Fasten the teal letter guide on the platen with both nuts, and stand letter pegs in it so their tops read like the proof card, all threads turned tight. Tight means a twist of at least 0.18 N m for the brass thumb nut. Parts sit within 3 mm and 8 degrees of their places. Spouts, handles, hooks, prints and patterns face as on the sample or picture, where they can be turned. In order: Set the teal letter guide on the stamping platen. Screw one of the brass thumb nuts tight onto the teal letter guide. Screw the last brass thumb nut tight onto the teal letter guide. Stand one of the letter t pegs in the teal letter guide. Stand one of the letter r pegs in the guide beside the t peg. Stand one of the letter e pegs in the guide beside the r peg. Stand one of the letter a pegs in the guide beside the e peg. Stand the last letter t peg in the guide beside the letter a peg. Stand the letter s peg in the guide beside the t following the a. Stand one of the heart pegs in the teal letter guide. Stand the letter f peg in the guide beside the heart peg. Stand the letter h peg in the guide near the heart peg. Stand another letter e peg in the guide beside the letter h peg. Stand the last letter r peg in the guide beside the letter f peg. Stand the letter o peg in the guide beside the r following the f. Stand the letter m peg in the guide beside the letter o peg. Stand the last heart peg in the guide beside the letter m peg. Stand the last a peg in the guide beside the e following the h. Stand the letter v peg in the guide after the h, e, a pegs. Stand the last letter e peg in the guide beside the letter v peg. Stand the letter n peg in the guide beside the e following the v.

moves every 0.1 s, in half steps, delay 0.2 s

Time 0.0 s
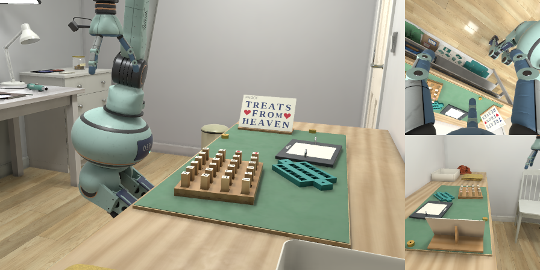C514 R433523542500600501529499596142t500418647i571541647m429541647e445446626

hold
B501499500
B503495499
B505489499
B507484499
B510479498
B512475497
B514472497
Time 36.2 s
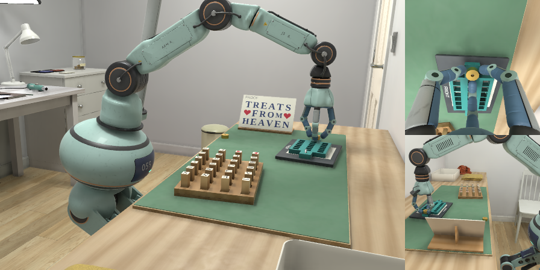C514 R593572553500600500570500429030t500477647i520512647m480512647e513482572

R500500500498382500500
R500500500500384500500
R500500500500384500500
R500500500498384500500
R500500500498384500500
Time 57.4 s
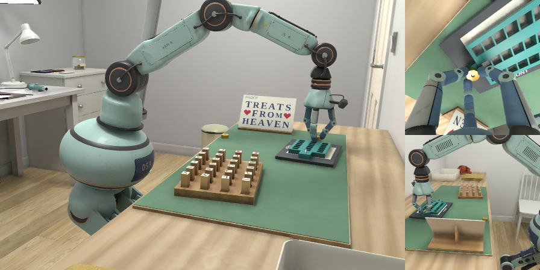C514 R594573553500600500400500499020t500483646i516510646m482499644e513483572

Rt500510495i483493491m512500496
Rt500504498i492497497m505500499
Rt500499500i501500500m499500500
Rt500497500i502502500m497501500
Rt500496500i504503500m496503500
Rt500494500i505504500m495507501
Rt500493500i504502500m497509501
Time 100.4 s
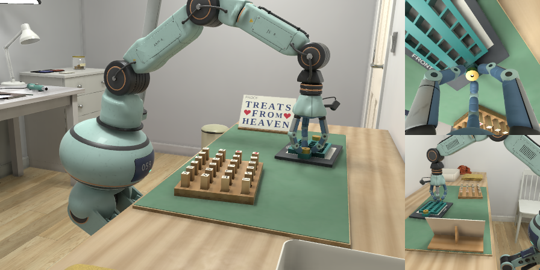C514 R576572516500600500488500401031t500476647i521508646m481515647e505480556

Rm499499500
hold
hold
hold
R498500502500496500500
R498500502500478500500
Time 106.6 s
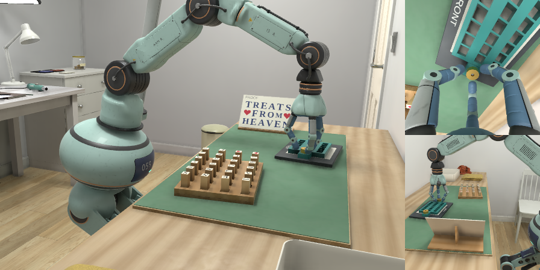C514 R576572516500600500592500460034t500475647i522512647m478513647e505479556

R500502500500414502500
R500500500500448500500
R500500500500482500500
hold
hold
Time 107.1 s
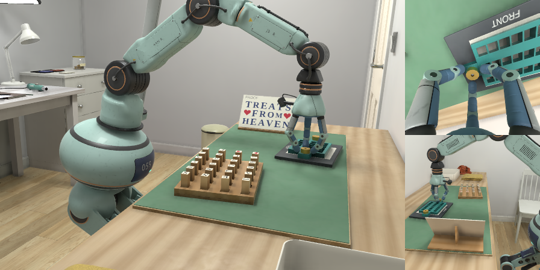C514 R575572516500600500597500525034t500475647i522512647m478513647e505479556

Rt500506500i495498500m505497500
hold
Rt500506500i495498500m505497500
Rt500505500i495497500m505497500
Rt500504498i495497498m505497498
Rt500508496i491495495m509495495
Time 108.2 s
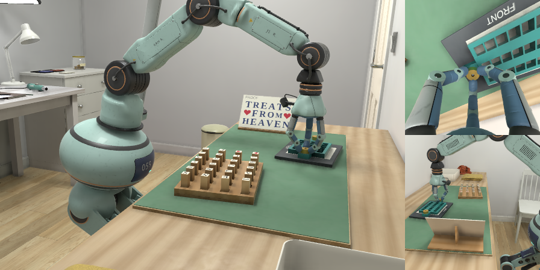C514 R575572516500600500600500505020t500482646i517508646m485511646e505479556

R500500500500592500500t500512495i482499493m511484492
R500500500502586500500t500512494i482500492m511483491
R500500498500554500500m510482491
R498500498500520500500i483503493m509479491
Ri483505494m507478491
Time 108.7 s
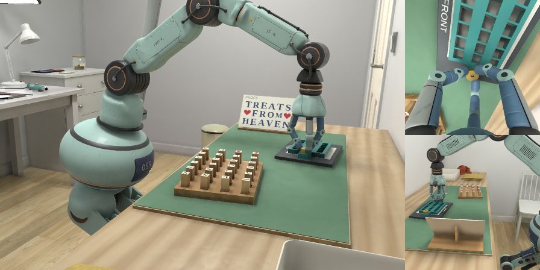C514 R576572516500600500573500432019t500483646i516503645m488515646e505479556

R498500498
R498500498500508500500t500513494i482506494m507477491
R498500498500550500500
R498500498500592500500i482507494
R498502498500612500500
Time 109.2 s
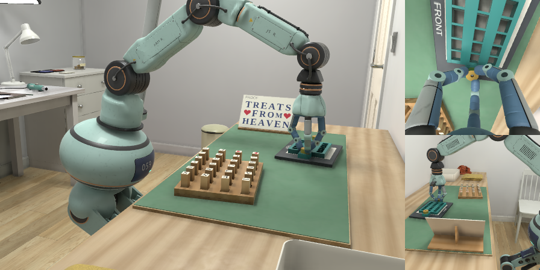C514 R576572516500600500565500424019t500483646i516504644m488514646e505479556

R498506500502608500500t500511495i491493495m511491494
R500510502502568500500i492489494m512494494
Rt500508496i489489492m512494493
R502510500500504500500
hold
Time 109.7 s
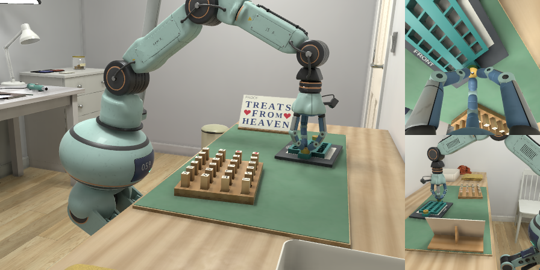C514 R575571516500600500491500400012t500487644i512510645m489507644e505479556

Ri488490492
Rt500503498i493493495m506495496
Rt500495501i502498500m497501501
Rt500489502i508502501m490505502
R504510502t500488503i510503502m489506503
Rt500486504i511504503m488506503
Rt500488504i504502501m495502501
Rt500497500m499500500
Rt500502500
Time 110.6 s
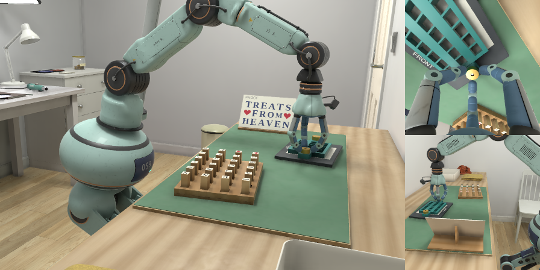C514 R576572516500600500490500400032t500476646i521512646m479512646e505479556

R500498500t500503499
R500496500
Rt500501500
hold
hold
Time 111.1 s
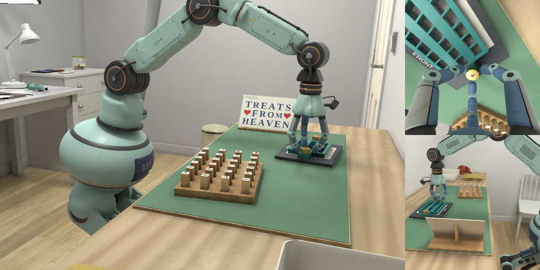C514 R576572516500600500491500400035t500474647i522513646m478513646e505479556

hold
R500500502500498500500
R500502502500482500500
R500502500500466500500
R500502500500474500500
hold
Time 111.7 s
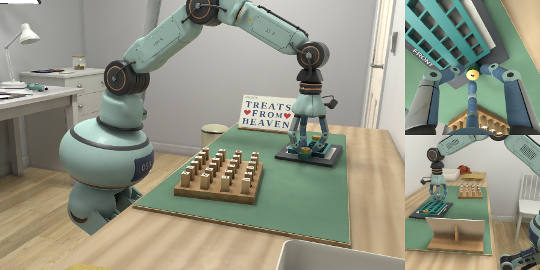C514 R576572516500600500496500400034t500475647i522513646m478513646e505479556

R500500500
hold
Rt500505500i496498500m504498500
hold
Rt500506500i496497500m504498500
Rt500505500i496497500m504498500
Rt500504500i496497500m504498500
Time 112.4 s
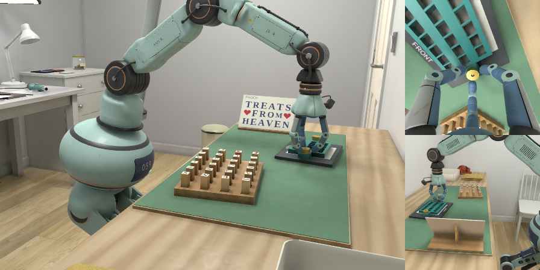C514 R576572516500600500508500400029t500478647i520512647m480511647e505479556

Rt500501500i498499500m502499500
Rt500505497i494497497m506496497
Rt500510494i488493493m512493493
R500500500500506500500t500514493i484491491m516491491
R500500500500538500500
R500500500500574500500
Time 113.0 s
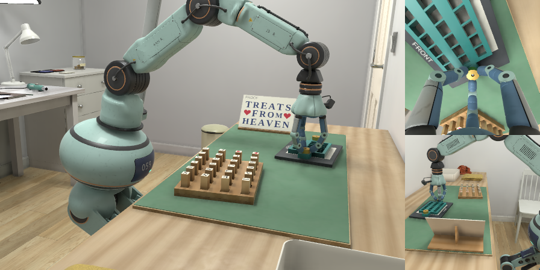C514 R576572516500600500508500400020t500482646i516509646m484510646e505479556

R500500500500590500500i484493492m513489492
R500500498500592500500i483496492m511486492
R500502498502592498500t500510495i483501493m508485493
R500502498500586498500t500511494i481503492m509483492
R498504500500554500500t500510496i484504495m506484494
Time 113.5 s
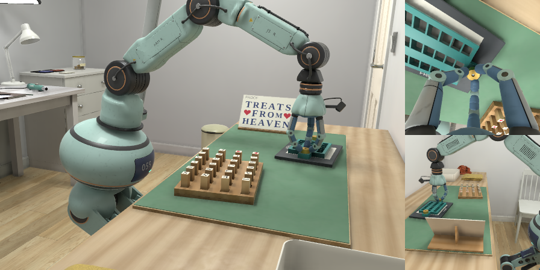C514 R576572516500600500447500415019t500484646i518503645m487513645e505479556

Rt500505498i490499496m507492495
R500510502i489499496m508491495
Rt500506497i488498495m509491495
Ri488497494m510491494
Rt500502499i493499497m505493497
Rt500494501i501504500m497498500
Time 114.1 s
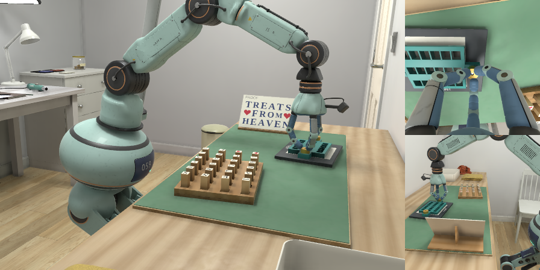C514 R576571516500600499418500443012t500488644i515503644m488510644e505479556

Rt500488502i507508502m491502502
Rt500487503i508509503m489502503
Rt500485504i508508503m488503503
Ri503504501m494502501
Rt500498500i500501500m499501500
Rt500502500
R500498500
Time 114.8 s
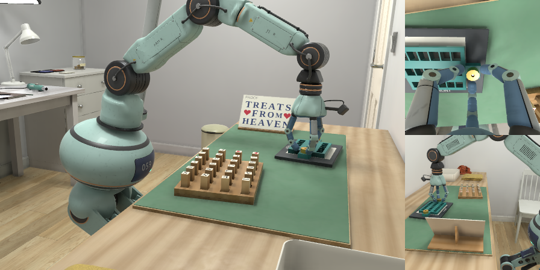C514 R576572516500600500417500444035t500474647i522512646m478512647e505479556

R500496500
hold
hold
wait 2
R500500498500498500500
R500500498500482500500
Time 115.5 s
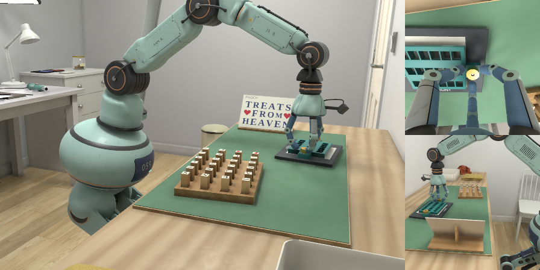C514 R576572516500600500418500443034t500475647i522513646m478513646e505479556

R500500500500460500500
R500500500500436500500
R500500500500418502500
R500502500500410502500
R500502500500410500500
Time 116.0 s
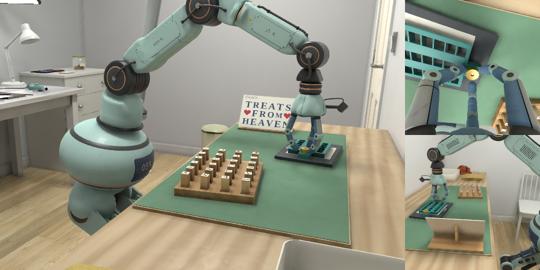C514 R576572516500600500444500417034t500475647i522513646m478513646e505479556

R500500500500428500500
R500500500500448500500
R500500500500472500500
R500500500
hold
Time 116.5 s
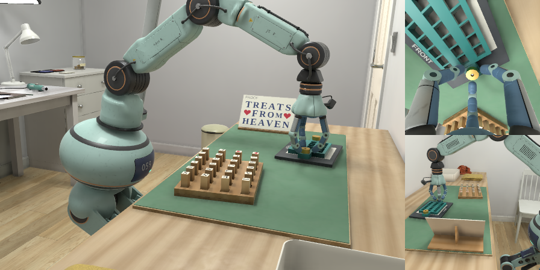C514 R576572516500600500507500400034t500475647i522513646m478513646e505479556

hold
Rt500505500i496498500m504498500
hold
Rt500505500i496498500m504498500
Rt500505500i496498500m504498500
Rt500505500i496497500m504498500
Rt500501500m504497500
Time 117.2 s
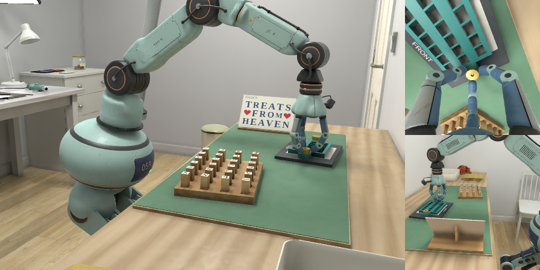C514 R576572516500600500508500400026t500479647i518511646m481511646e505479556

Rt500505497i495497497m505497497
Rt500510495i489494494m511493494
Rt500514493i485491491m515491491
hold
R500500500500520500500
R500500500500558500500
R500500500500584500500
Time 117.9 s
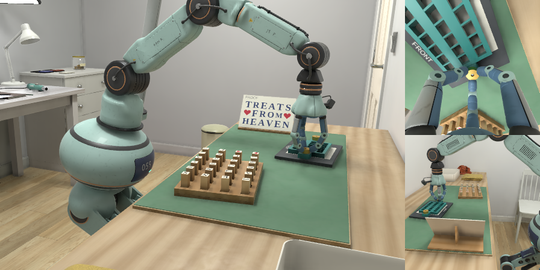C514 R576572516500600500508500400019t500482646i515509646m484509646e505479556

R502500500500592500500i483495492m512489492
R500502500500592500500t500510495i485499494m507487494
R500502500500592498500t500511495i483501493m508483493
R500504500500572500500i484502494m506483494
R500508502502534500500t500504499i491499497m507491496
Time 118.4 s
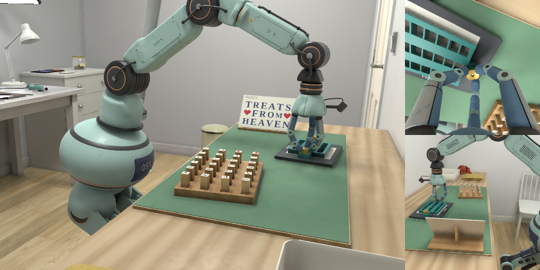C514 R576572516500600500440500420018t500483646i517504645m488513645e505479556

R500510502t500505498i490498496m507491495
R500510502500502500500i489498495m508490494
Rt500506497i488497494m509490494
hold
Rt500505498i489498495m508491495
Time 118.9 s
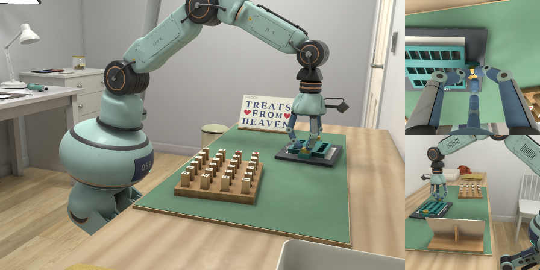C514 R576571516501600500418500443012t500488644i514504644m489512644e505479556

Rt500498500i497502499m501496498
Rt500490502i505506502m493500501
Rt500487503i508508503m490502503
Rt500486503i509510503m488502503
Rt500488503i506506502m491501502
Rt500497501i502502501m497500501
Rt500501500
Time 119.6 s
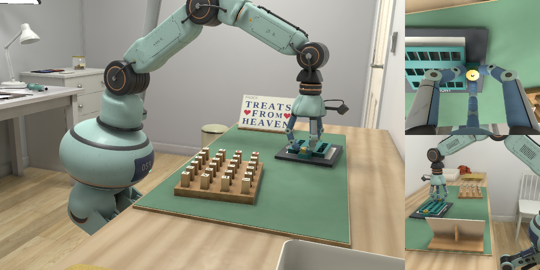C514 R576572516500600500417500444033t500475646i521512646m480513647e505479556

Rm501500500
R500498500
R500496500t500501500
Ri500500499
hold
hold
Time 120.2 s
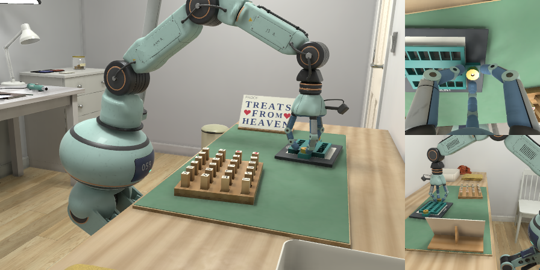C514 R576572516500600500417500443034t500475647i522513647m478513647e505479556

hold
R500500500500496500500
R500500500500480500500
R500500500500460502500
R500502500500438502500
R500502500500418500500
R500500500500410500500
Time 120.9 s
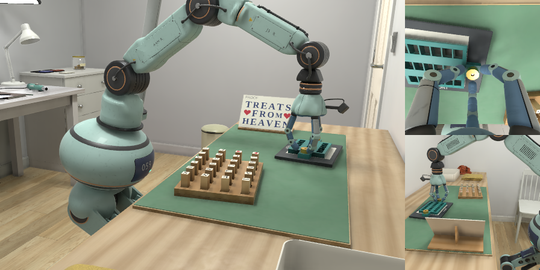C514 R576572516500600500427500431034t500475647i522513646m478513647e505479556

R500500500500412500500
R500502500500428500500
R500500500500448500500
R500500500500472500500
hold
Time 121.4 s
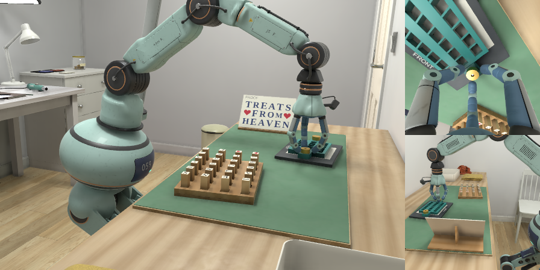C514 R576572516500600500496500400034t500475647i522513646m478513647e505479556

hold
hold
Rt500505500i492495500m505497500
hold
Rt500505500i496498500m505497500
Rt500505500i496498500m505497500
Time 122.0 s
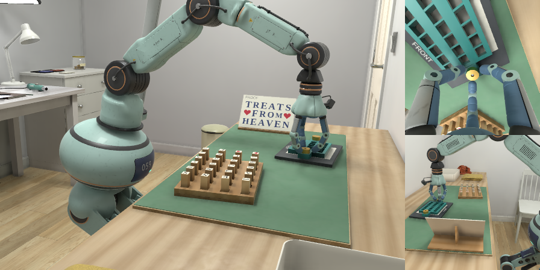C514 R576572516500600500508500400029t500477647i519511647m480512647e505479556

Rt500502499i497498498m503498498
Rt500505497i492495496m508495495
Rt500508495i488493493m512493493
Rt500508496
R500498500500520500500m511494495
R500498500500558500500i489494495
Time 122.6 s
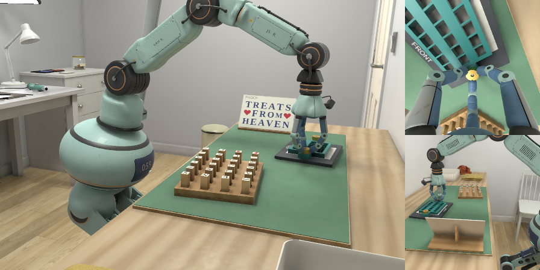C514 R576572516500600500508500400020t500482646i516509646m484509646e505480556

R500498500500584500500t500507497m510493495
R500500500500590500500t500508497i486497494m509491494
R500500500500592500500t500507497i486500495m507488495
R500500502500592500500t500508496i484502494m508485493
R500500502500570500500t500510496i483501493m509484493
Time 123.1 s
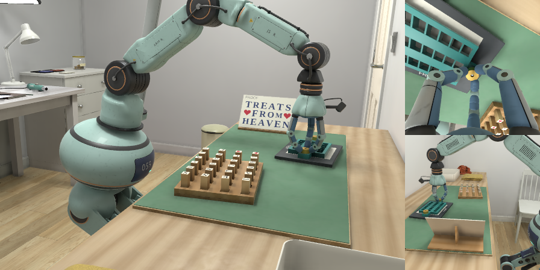C514 R576572516500600500447500415020t500482645i517504646m487513646e505480556

R498502502500534500500t500511496i482501493m510481492
Ri482503493m509480491
Rt500507497i488506497m504482494
Rt500501499i494499497m505493496
Rt500500499i495499498m504494497
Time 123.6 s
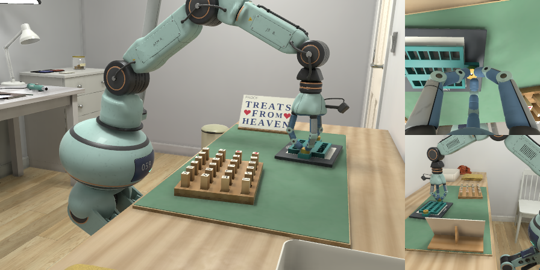C514 R576571516500600499418500443012t500487644i512505644m488511645e505479556

Rt500496501i501503500m499497499
Rt500491502i507506502m492501501
Rt500489503i509508503m490502502
Rt500487504i510508504m489502503
Rt500491503
Rt500498501i502502501m498500501
R500496500t500501500
hold
